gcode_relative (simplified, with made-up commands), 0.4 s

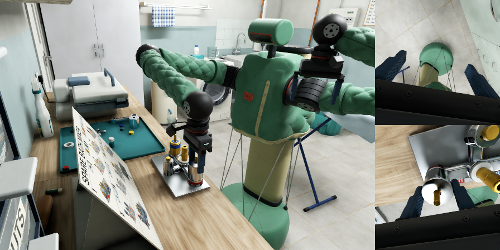R 746 163 943, 0 0 -100, -29 -96 0, 51. L 416 361 1157, -1 0 -100, 50 -86 0, 110. Base. Camera 1226 622 1384, -63 -66 -41, -73 68 2

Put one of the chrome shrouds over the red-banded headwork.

T1 G91 G1 X0.2 Y0.0 Z-1.3 A0.0 B0.0 C0.0 S61.2
